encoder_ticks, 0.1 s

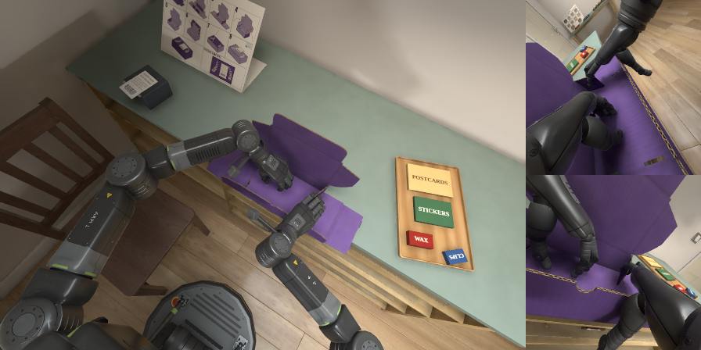R joints 74 27 -75 108 13 -90 91, 585 -67 805, 34 8 -94, 91 -28 31, 96, tips 15 -36 106, 21 130 107, 3 131 108, -13 131 104, -30 123 86. L joints 93 21 -81 58 109 -68 -53, 622 51 819, 0 0 -100, -10 99 0, 36, tips 16 -32 124, 20 -80 127, 4 -86 125, -12 -93 121, -26 -91 109. Torso joints 171. Base. Camera 319 -62 1602, 37 18 -91, 54 -84 5
2886,2354,1198,3282,2195,1019,3079,96,15,-36,106,21,130,107,3,131,108,-13,131,104,-30,123,86,3109,2286,1130,2712,3291,1276,1449,36,16,-32,124,20,-80,127,4,-86,125,-12,-93,121,-26,-91,109,171,0,0,2048

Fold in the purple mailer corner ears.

2887,2353,1197,3279,2203,1025,3073,96,15,-37,106,18,129,108,9,127,110,-13,131,105,-31,125,84,3124,2288,1138,2718,3291,1255,1461,9,17,-37,118,20,-67,123,4,-74,124,-12,-82,121,-27,-86,109,171,0,0,2048
